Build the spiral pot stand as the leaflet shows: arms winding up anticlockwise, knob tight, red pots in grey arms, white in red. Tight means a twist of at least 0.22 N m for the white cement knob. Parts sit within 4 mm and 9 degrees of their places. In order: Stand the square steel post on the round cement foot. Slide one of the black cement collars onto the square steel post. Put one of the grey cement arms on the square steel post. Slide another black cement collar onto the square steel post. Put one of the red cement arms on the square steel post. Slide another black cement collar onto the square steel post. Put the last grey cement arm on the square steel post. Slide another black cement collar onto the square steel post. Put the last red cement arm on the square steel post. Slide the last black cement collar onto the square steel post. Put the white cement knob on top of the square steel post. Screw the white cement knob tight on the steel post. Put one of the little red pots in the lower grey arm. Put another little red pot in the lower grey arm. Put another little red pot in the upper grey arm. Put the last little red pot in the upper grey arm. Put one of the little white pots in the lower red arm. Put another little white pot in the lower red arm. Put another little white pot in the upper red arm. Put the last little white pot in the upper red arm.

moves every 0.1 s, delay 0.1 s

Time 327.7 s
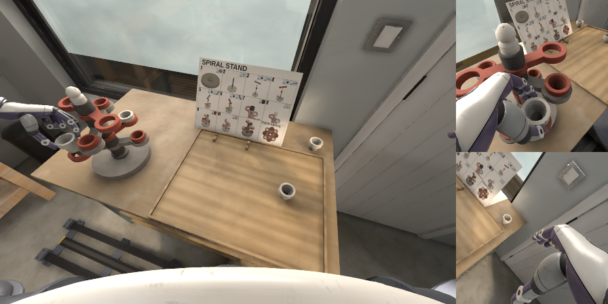C552 R611560294500600500498500600096t515488623i521606624m504606625r487607622l472604602e637567215 L375596334539586468439499421047t515486624i523424626m506424625r490458556l478458551e366575258 E500552

L500501501
L500506501501500498500
L501512501501500497500
L501518501501500497500
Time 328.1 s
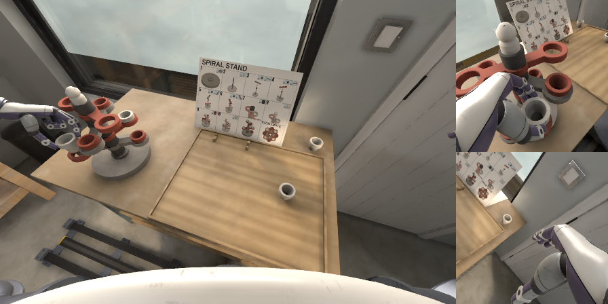C552 R611560294500600500498500600096t515488623i521606624m504606625r487607622l472604602e637567215 L375597334540586469439500421047t515486624i524424625m506424625r490457556l478458551e366576258 E500552

L501520501
L500519500
L500516500
L500510499
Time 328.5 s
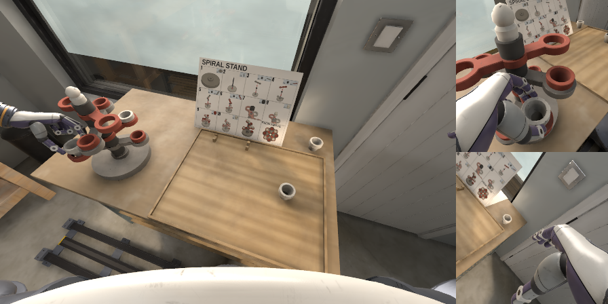C552 R611560294500600500498500600096t515488623i521606624m504606625r487607622l472604602e637567215 L376603334542585469439501421047t515486624i524424625m506424625r490457556l478458551e367578257 E500552

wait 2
L500501500
hold
Lt501491499i499505499m500504499
Lt500499500i500500501m500501500
